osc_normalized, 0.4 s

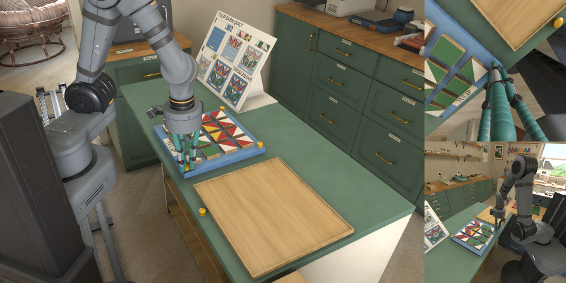R 270 -224 42, 0 0 -100, -70 -71 0, 17. Base. Camera -411 -568 671, 76 29 -58, 36 -93 0

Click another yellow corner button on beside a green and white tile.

[0.000, 0.000, -0.051, 0.000, 0.000, 0.000, 0.86, 0.000, 0.000, 0.000]
